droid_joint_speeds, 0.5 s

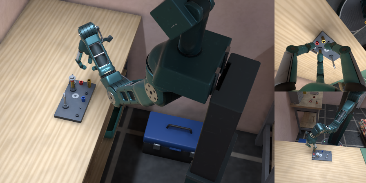R joints 30 36 91 -20 -96 -149, 507 -275 133, 1 8 -100, -38 92 7, 31, tips 0 -27 152, 19 11 152, -19 11 152. Torso joints 659. Base. Camera -150 828 1432, 24 -61 -75, -91 -42 5

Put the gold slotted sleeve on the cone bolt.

[-0.08, -0.12, 0.21, 0.05, 0.07, -0.27, 0.84, 0.000, 0.008, 0.000, -0.004, -0.002, -0.001, 0.003, -0.002, 0.000, 0.000, 0.000, 0.000, 0.000]
